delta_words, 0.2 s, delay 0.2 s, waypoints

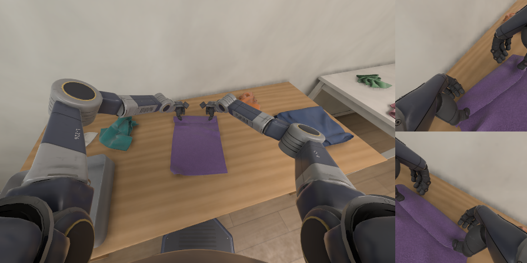R 70 581 579, -15 99 3, -16 -6 99, 36, tips 15 21 124, 21 72 125, 4 72 125, -13 73 121, -28 75 109. L -98 581 579, 15 99 3, -17 6 -98, 35, tips 15 -22 124, 21 -72 125, 4 -72 125, -13 -73 122, -28 -75 109. Base. Head 0 52. Camera 1424, 0 79 62, 100 0 0

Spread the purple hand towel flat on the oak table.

R down 23 tipnear 1 open 1t500499500i500500500m500499499r500500500l500500500 L right 1 down 23 tipnear 1 open 1t500500500i500500500m500500500r500500500l500500500 B500500500 E501500
